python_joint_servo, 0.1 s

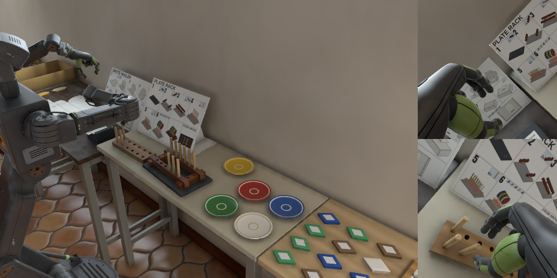R joints 86 4 -94 97 -131 91 -82, 471 80 141, 0 0 -100, 100 -7 0, 36, tips 15 21 125, 24 72 125, 6 72 125, -10 40 66, -21 39 60. L joints 94 73 -67 116 80 -73 30, 480 291 346, 17 -5 -98, -95 25 -18, 44, tips 15 -17 124, 24 -76 126, 6 -76 125, -10 -40 66, -22 -39 59. Torso joints 473. Base. Camera -357 -1463 998, 59 64 -49, 72 -69 -3
right.servo_j([1.506, 0.075, -1.643, 1.690, -2.287, 1.582, -1.434])
right.gripper.move(0.036)
right.move_thumb(0.015, 0.021, 0.125)
right.move_index(0.024, 0.072, 0.125)
right.move_middle(0.006, 0.072, 0.125)
right.move_ring(-0.010, 0.040, 0.066)
right.move_little(-0.021, 0.039, 0.060)
left.servo_j([1.649, 1.272, -1.163, 2.022, 1.404, -1.268, 0.528])
left.gripper.move(0.044)
left.move_thumb(0.015, -0.017, 0.124)
left.move_index(0.024, -0.076, 0.126)
left.move_middle(0.006, -0.076, 0.125)
left.move_ring(-0.010, -0.040, 0.066)
left.move_little(-0.022, -0.039, 0.059)
torso.move(0.473)
base.move(0.000, 0.000, 0.000)

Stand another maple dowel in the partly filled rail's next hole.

right.servo_j([1.494, 0.078, -1.656, 1.687, -2.301, 1.570, -1.429])
right.gripper.move(0.029)
right.move_thumb(0.015, 0.027, 0.125)
right.move_index(0.024, 0.068, 0.125)
right.move_middle(0.006, 0.067, 0.125)
right.move_ring(-0.010, 0.041, 0.066)
right.move_little(-0.021, 0.039, 0.059)
left.move_thumb(0.015, -0.018, 0.124)
left.move_index(0.024, -0.076, 0.125)
left.move_little(-0.021, -0.039, 0.060)
